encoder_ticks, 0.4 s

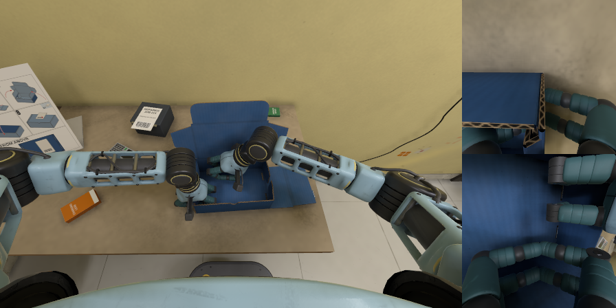R joints 47 29 -72 101 63 -60 -30, 423 43 39, 7 54 -84, -7 84 54, 0, tips 19 -3 106, 19 6 108, -19 5 107, -19 -4 107. L joints 65 42 -98 118 61 -76 -6, 343 104 3, 0 -4 -100, -5 100 -4, 4, tips 19 11 106, 19 -9 105, -19 -9 104, -19 12 109. Torso joints 672. Base. Head 0 56. Camera 125 0 600, 56 0 -83, 0 -100 0
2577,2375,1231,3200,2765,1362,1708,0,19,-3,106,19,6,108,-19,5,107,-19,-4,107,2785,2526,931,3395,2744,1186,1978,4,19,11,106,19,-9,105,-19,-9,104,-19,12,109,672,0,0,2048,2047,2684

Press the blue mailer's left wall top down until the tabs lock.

2572,2362,1205,3139,2764,1350,1666,0,19,-2,104,19,-2,101,-19,-1,101,-19,2,102,2781,2537,932,3402,2736,1199,1982,0,19,8,105,19,-4,101,-19,-3,99,-19,5,104,672,0,0,2048,2046,2684
